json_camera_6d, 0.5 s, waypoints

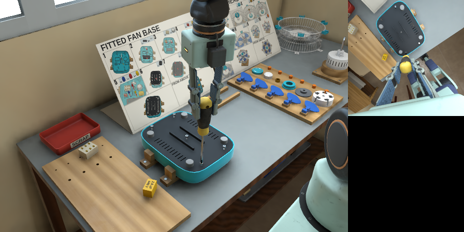R 71 -21 773, 1 80 59, 93 -23 28, 31. Base. Camera 1469, -1 -81 -59
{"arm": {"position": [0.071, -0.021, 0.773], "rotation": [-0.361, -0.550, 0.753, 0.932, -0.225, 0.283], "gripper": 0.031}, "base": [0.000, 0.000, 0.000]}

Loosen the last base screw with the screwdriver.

{"arm": {"position": [0.072, -0.020, 0.775], "rotation": [-1.000, -0.008, 0.029, 0.029, -0.599, 0.800], "gripper": 0.022}, "base": [0.000, 0.000, 0.000]}
